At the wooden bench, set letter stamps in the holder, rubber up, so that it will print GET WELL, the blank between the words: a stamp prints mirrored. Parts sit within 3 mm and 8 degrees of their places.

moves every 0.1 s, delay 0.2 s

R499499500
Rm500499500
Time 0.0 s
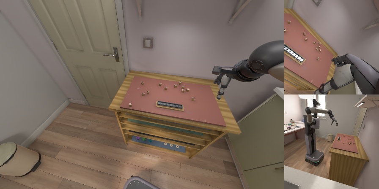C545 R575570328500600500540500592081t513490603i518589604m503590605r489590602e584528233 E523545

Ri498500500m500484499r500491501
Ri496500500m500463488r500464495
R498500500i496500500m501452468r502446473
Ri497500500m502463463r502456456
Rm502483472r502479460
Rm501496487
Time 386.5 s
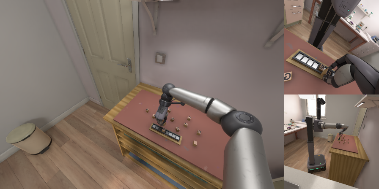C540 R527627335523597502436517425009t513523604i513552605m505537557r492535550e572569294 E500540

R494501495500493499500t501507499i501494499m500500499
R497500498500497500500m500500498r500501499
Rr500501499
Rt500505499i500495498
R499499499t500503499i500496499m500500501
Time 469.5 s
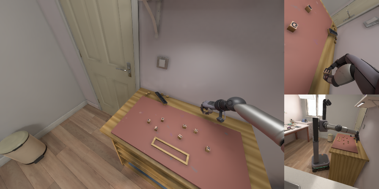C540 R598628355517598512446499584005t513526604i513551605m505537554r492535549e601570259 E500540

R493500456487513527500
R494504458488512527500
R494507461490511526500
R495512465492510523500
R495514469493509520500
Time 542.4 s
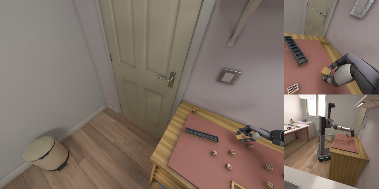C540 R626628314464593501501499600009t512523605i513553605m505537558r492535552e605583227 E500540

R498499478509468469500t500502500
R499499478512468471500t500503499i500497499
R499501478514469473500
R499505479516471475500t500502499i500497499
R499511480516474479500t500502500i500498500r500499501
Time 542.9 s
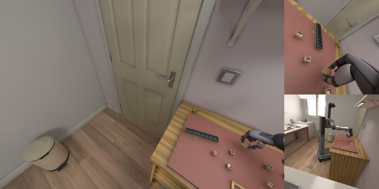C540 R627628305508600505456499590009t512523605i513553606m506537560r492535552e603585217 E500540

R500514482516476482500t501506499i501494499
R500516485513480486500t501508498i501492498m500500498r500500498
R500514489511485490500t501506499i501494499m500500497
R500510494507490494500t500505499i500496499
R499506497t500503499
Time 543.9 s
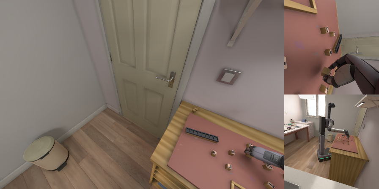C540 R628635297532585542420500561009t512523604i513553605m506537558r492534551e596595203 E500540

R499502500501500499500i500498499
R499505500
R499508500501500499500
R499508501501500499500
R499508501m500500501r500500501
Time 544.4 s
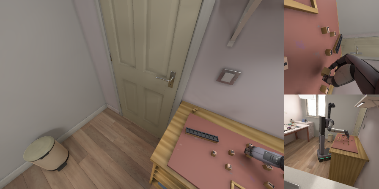C540 R628635296532585543420500561009t512523605i513553606m506537560r492534553e596595203 E500540

R499508500
R498506499
R498503498
R497501498
R497501497
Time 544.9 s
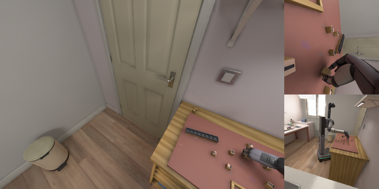C540 R628639296533584543420500561009t512523605i513553605m506537561r491534554e595596203 E500540

hold
hold
hold
R499500501
hold
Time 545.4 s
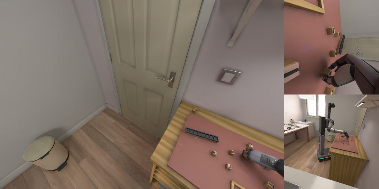C540 R628639295533584543420500561009t512523605i513553605m506537561r491534554e595596202 E500540

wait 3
R499500501
hold
hold
Rt500501500i500499500
Rt501500500i500501500
Rt500498500i500502500
Rt500497500i500503500
R499500501t500496500i500504500
Rt500492500i500509500
R499496501t500494500m500500501r500500501
R499491501
R499486500
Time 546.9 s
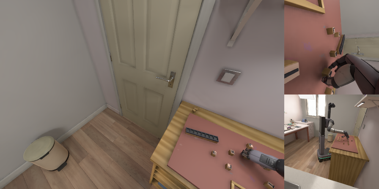C540 R627640296533584543420500561016t512519605i513558605m506537561r491534554e595596202 E500540

R499481501
R497479504500501500500
R495478510500502499500t501500500
R490481519501504499500
R486485528501506499500
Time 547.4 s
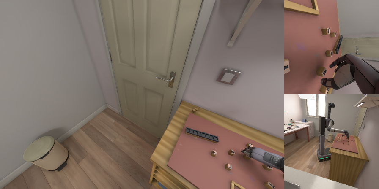C540 R627634296533584543421500561023t512515605i513564605m506537562r491534555e595595202 E500540

R481491538501507499500
R477495546501509499500
R473498553501510499500
R471499558502512499500
R469500562502513498500
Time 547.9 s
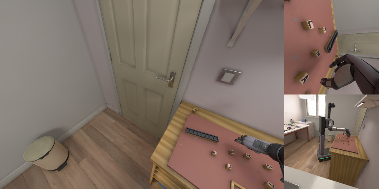C540 R622629308538583541426501567023t513515605i513564605m506537562r491534555e599590207 E500540

R466500564502513498500
R465499566502513499500
R465499567502513499500
R467499566502513499500
R468500564502513498500
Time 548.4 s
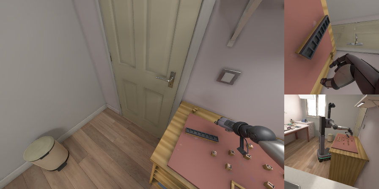C540 R610629333547582534440501580023t513515605i513564605m506537562r491534555e605582228 E500540

R470503560502513498500
R472508555502512498500
R476513549501511498500
R479517542501509499500
R484517532501507499500
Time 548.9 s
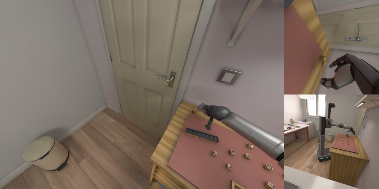C540 R598630359554580527455500589023t513515605i513564605m506537562r491534555e602577257 E500540

R488514522501505499500
R493508512
hold
hold
hold
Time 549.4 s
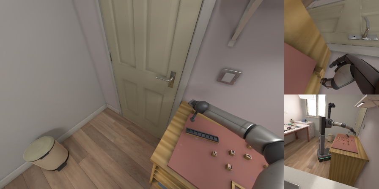C540 R591636373557579522464500593023t513515605i513564605m506537562r491534555e594577273 E500540

hold
hold
hold
R499498498
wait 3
R501505500500501500500t500505500i500496500
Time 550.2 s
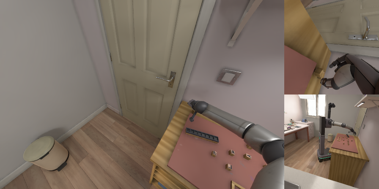C540 R591637373558579522464500593023t513515605i513564605m506537562r491534555e594577274 E500540

R503511501500502500500t500506500i500495500
R505516502500502500500i500495500
R505516503500502500500t500505500i500495500
R504513502t500505500i500495500
R503510501500501500500t500504499i500496499
Rt500503500i500497500
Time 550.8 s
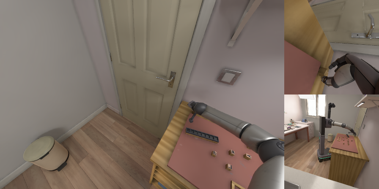C540 R593641373558579521466500594015t513520605i513558605m506537562r491534555e593579275 E500540

R500502500t500503499i500496499
Rt500507498i501493498m500500497r500500498
hold
Rr500500498
Ri501494499m500500497r500500498
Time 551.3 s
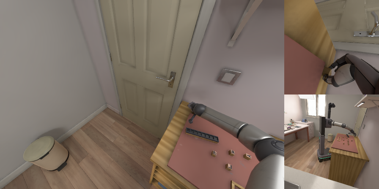C540 R594644374558579520467500594008t513525604i513554605m506537562r491534555e592580276 E500540

Rt501506499r500500498
Rm500500497r500500498
R499497499
R499493499m500500497r500500498
R499487499
R499481500t501505499i501495499r500501498
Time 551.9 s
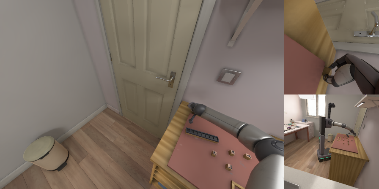C540 R594644374558579520467500594008t513525604i513554605m506537556r492534551e592580276 E500540

R499476499t500504499i500496499m500500501
R500474499t500503499
R502473496499502502500i500497499m499500502r500500501
R504475491498503506500t500502499m499500502
R508479485497505510500t500503499r500499502
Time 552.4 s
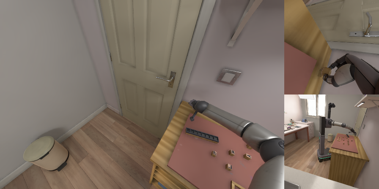C540 R594636374558579520467500594008t513525604i513554605m506537555r491535549e593577274 E500540

R513485479496507514500t501506499i501494499m500500501r500500501
R516491473495509518500m500500499r500500499
R519495469494510522500
R521496465495511525500t501506499i501493498m500500498
R523497462495512527500t500505499i500495499
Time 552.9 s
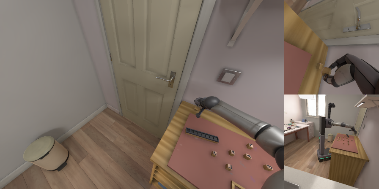C540 R598629367547588512474500597008t513525604i513554605m505537557r491535550e597574268 E500540

R525498459496513529500t500503499i500496499m500500501
R527498457497513530500i500497499r500500501
R527499456498514531500t500502499i501498499m500500503r500500502
R527499456499514531500t500502500
R527499456500513531500t500503499i500497499m500500502r500499502
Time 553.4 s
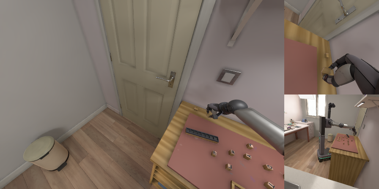C540 R607629351510599501492500600008t513524604i513554605m505537556r491535549e603576254 E500540

R526499457502513530500t500506499i500493499r500500501
R524502459503513529500t500507498m500500499r500500499
R523507461503512527500i501493498m500500498r500500498
R520514465503511524500t500506499i501494498r500500498
R518519469504509521500t501504500i501495499
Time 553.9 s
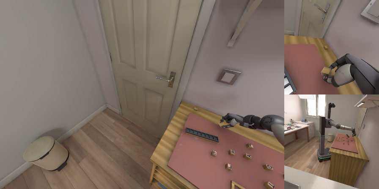C540 R617629333467594505512499599008t513525604i513554605m505537558r491535552e605580238 E500540

R514521475504508517500t500503499i500497499
R510519481503506512500t500503499m500500501r500500501
R506513488502504508500i500498499
R503507494t500502500m500500502r500500502
Rt501505499i501495499
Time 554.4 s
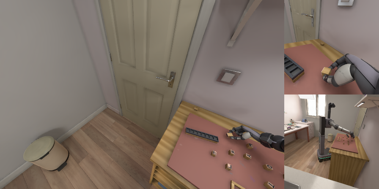C540 R623636321442580515525500597008t513524604i513553605m505537556r492535550e605583231 E500540

Rt501507499i501493499m500501500r500500499
Rm500501498
Rt500506499m500500498
Rt500504499i501495499
Rt500503499i500496499
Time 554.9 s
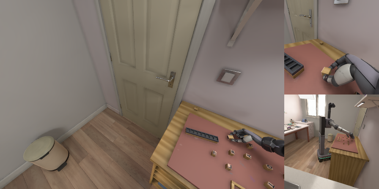C540 R624638319439578517527500596008t513525605i513553606m505537557r492535550e605584231 E500540

Rt500502499i500497499m500500501r500500501
R498499501i500498499m500500502r500500502
Rm500500503
Rt500502500i500499500r500500502
Rm500500502
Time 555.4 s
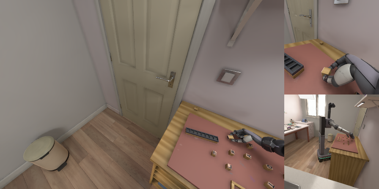C540 R624638319439578517527500596009t513524604i513553605m505537557r492535551e605584231 E500540

Rt500504499i500496499
Rt500503499
hold
R499502500i500497500
R499506500i500498500
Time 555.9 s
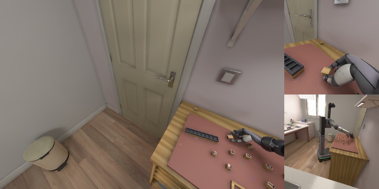C540 R624638319439578517527500596008t513524604i513554605m506537559r491535553e605583231 E500540

R499507500
R499507500
R499505500t500502500
R499504500r500500501
Rm500500501
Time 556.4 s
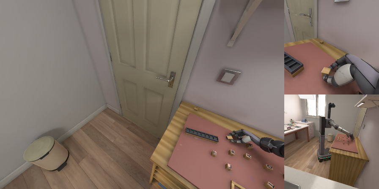C540 R624640319439578517527500596008t513524604i513554606m506537559r491535553e605583232 E500540

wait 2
Rt500502500i500499500
Rt500501500
Rt500499500i500501500
Rt500497500i500502500
R498500500499500496500t500496500i500504500
R497499500497500491500t500495500i500505500
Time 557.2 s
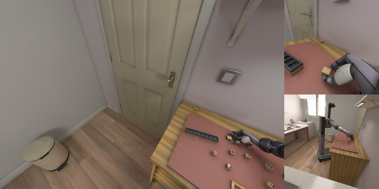C540 R624641320439578517527500596010t513523605i513554606m506537560r491535553e605583233 E500540

R495498500495500484500t500489500i500512500m500500501r500500501e500497487
R495497500494500479500t499488499i500513499r500499501e500494486
R494497501493499473500t499490499i499512499m500500501r500499502
R493496503492499469500t499497500i499509499m500500501
R492496503491499465500t500502501i500504500
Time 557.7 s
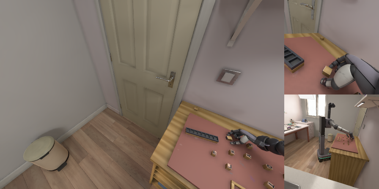C540 R623641319455588512527501596025t513513604i513564605m506537561r492534554e605583229 E500540

R492496503491499463500t500507500i500497500
R492496503491499461500t501510499i501490500m500500498r500500498
R492496503491500461500t500501500i500497501m500500501r500501500
R493496504492500462500t500501500i500498500m500500501
R494497504492500464500t500496500i500501500r500500501
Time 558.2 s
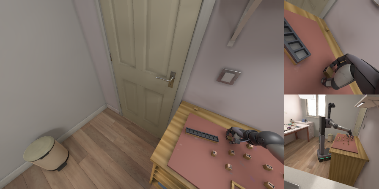C540 R622641319504600498525501597020t513518604i513564605m506537561r492534555e605579226 E500540

R495497503493500468500
R495498503494500472500t500498500
R496498502495500478500
R496499501496499484500
R497499500498500490500
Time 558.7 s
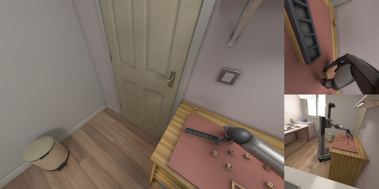C540 R621640320549586487525500597023t513514604i513564605m506537563r492534556e606579231 E500540

R498500500499500495500
hold
hold
R500499500
hold
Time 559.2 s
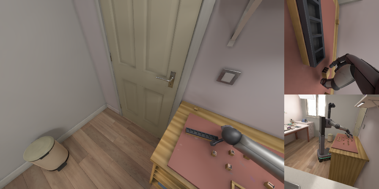C540 R621640320558580485525500597024t513514604i513564605m506537563r492534556e606580235 E500540

R499499500t500508500i500493500
R499501500t500503500i500498500
R499502500500501500500t500507499i500494499m500500498r500500498
R499503501t500504500i500496500m499500500r501500500
R499502501t500503500r500500501
R499502501500501500500t500502501m500500501r500500501
Rt500503500i500497500
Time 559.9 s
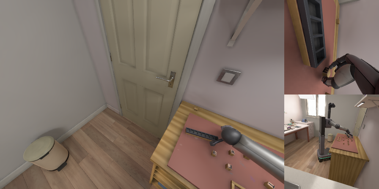C540 R621640320558580485526500597014t513521604i513558605m505537561r492534555e606580235 E500540

Ri500497499r500500499
Ri500498500r500500499
Rt500502500i500498500
Rt500506499i500495499m500500498r500500498
Rm500500497r500500497
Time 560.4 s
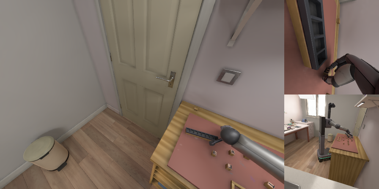C540 R621641321558580484527500596009t513524604i513555605m505536562r492534555e606580236 E500540

Rt500507498i501494498
Ri501494499m500500497r500500498
Rm500500497r500500498
R499496500r500500498
R499493500m500500497r500500498
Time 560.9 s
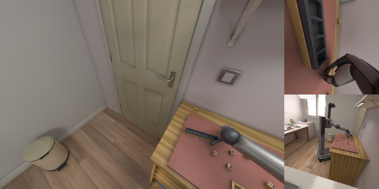C540 R621641321558580484527500596007t513526604i513554605m505537559r492534552e606580236 E500540

R499488500500500501500
R500486499501500503500
R501484499502500509500m500501498r500501499
R502486499504501515500
R503489498506501522500
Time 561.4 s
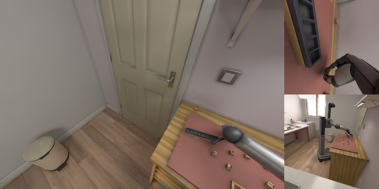C540 R621638321556581485527500596007t513526604i513554605m506537555r492534549e606580235 E500540

R503493498507501527500
R504496498509501531500
R505497498510501534500
R505497498511501536500
R505498498511501537500
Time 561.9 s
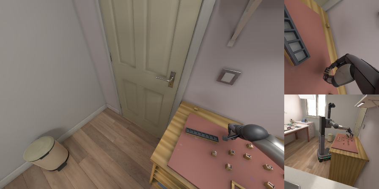C540 R621635320524597492528501596008t513526604i513554605m506538554r492535549e605579228 E500540

R505498498511501536500
R505499498511501535500
R504499499511501532500
R503499499510501528500
R502499499507501522500
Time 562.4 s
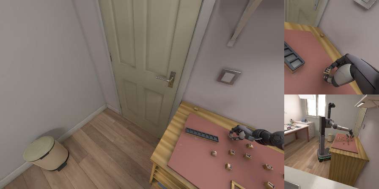C540 R622635319473596507529501596008t513526604i513554605m506538554r492535549e605581224 E500540

R501499499505501516500
R500499500503501509500
hold
hold
hold
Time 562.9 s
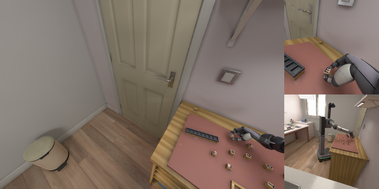C540 R623635319449584516530500595008t513526604i513554605m506538554r492535549e605583226 E500540

hold
R499502500500500501500
R499505500
R499507500501500502500
R499507500t501505499r500501499
R499507500
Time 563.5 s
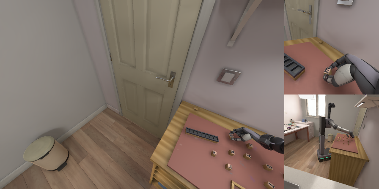C540 R623636319448584516530500595008t513526604i513554605m506538554r492535549e605583226 E500540

R499507500
R500506500
R502503499t501505499
R503502499i501495498m500500501r500500501
R503501499t501504499
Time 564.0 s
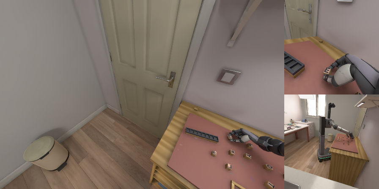C540 R623639319447583517530500595008t513525604i513554605m506538554r492536548e605583227 E500540

Ri500496499
Rt500506499i500495499
hold
Ri501494499
hold
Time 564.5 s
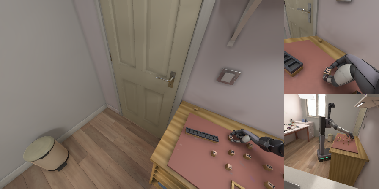C540 R624639319447583517530500595008t514525604i513554605m506538555r492536549e605583228 E500540

hold
R501501499t500504499i500497499
R502501499t500503499i500498499m500499502r500499501
Rt500502499r500499502
Ri500499500m500499503r500499503
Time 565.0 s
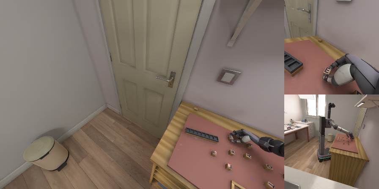C540 R624639319447583517530500595008t513525605i513554605m506538555r492536549e605583228 E500540

Rt500505499i501495499
Rt500507499i501494499m500501500r499500500
Ri501493498m500501498r500501498
R499500500
Rt500503499i500497499m500499500r500500499
